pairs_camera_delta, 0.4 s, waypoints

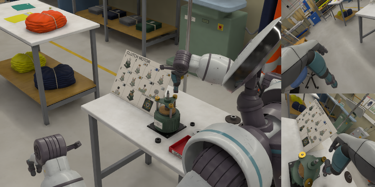R 191 -24 1941, 1 87 49, 7 -49 87, 21, tips 25 29 134, 25 87 135, 9 55 85. L -345 317 1310, 0 87 49, 69 36 -63, 119, tips 21 13 152, 30 -130 154, 6 -130 154. Base. Camera 1924, 0 -87 -49

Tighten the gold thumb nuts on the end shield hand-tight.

R: position x=-73 y=-12 z=-23 rotation rx=-0.5 ry=-22.1 rz=-12.7 grip=-2 thumb thumb_x=+0 thumb_y=+1 thumb_z=+0 index index_x=+0 index_y=+0 index_z=+0 middle middle_x=+0 middle_y=+0 middle_z=+7 | L: position x=+0 y=+0 z=+0 | base forward=+0 left=+0 turn_left=+0.0
